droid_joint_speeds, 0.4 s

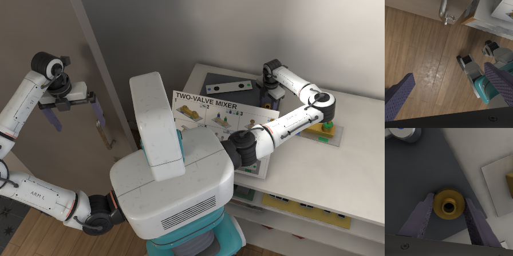R joints 75 90 -90 92 -91 76 -97, 361 -558 30, 0 0 -100, -98 -17 0, 53. L joints 157 38 -113 96 -38 106 -144, 330 189 444, 0 0 -100, -34 -94 0, 128. Torso joints 396. Base. Camera -458 91 1337, 55 -19 -81, -43 -90 -8

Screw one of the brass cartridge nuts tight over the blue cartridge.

[0.20, 0.28, 0.34, 0.12, 0.09, 0.52, -1.01, 0.66, 0.00, -0.01, 0.00, 0.00, 0.00, 0.00, 0.00, 0.00, 0.000, 0.000, 0.000, 0.000]
